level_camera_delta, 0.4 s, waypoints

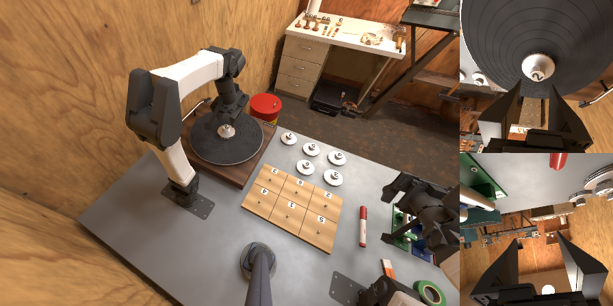R 511 529 233, 39 45 81, -90 1 43, 75. L -13 498 513, 17 96 23, -83 1 56, 54. Camera 1456, 0 81 59, 100 0 0

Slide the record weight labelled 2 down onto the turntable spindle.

R500500500 L490432482517500490499
